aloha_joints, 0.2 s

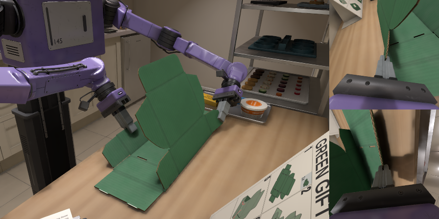R joints 66 42 82 130 -11 100 153, 443 -79 47, 66 4 -75, -75 0 -66, 3. L joints 63 33 108 46 105 82 -149, 644 173 41, 8 -81 -58, -85 24 -46, 2. Torso joints 817. Base. Camera 868 -621 443, -45 79 -43, 86 51 4
[1.107, 0.572, 1.893, 0.800, 1.838, 1.422, -2.593, 0.02, 1.156, 0.734, 1.438, 2.262, -0.195, 1.749, 2.679, 0.03, 0.817, 0.000, 0.000, 0.000]

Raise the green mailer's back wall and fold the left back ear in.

[1.129, 0.532, 1.857, 0.717, 1.855, 1.488, -2.219, 0.00, 1.202, 0.698, 1.610, 2.099, 0.297, 1.739, 2.466, 0.00, 0.817, 0.000, 0.000, 0.000]
